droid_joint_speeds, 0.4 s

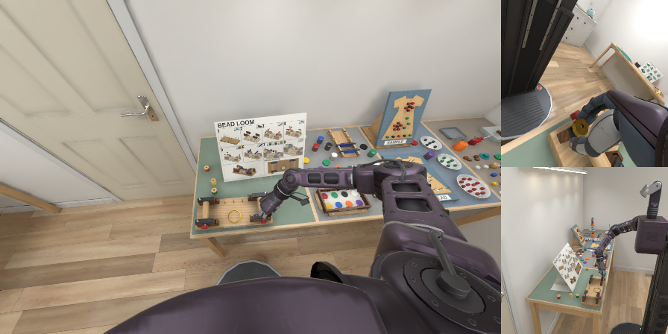R joints 57 47 -103 95 105 -44 -84, 342 -119 88, 0 -1 -100, -41 91 -1, 30, tips 13 17 104, 20 61 105, 6 60 105, -8 34 53, -18 33 48. Torso joints 837. Base. Head -8 55. Camera 122 -13 747, 57 -8 -82, -14 -99 0

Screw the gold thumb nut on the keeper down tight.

[0.13, -0.38, -0.06, -0.33, 0.02, -0.82, -1.01, 0.62, 0.000, 0.000, 0.000, 0.000, 0.000, 0.000, 0.000, 0.000, 0.000, 0.000, -0.001, 0.006, 0.002, 0.000, 0.002, -0.001, 0.000, 0.000, 0.000, 0.00, 0.00]
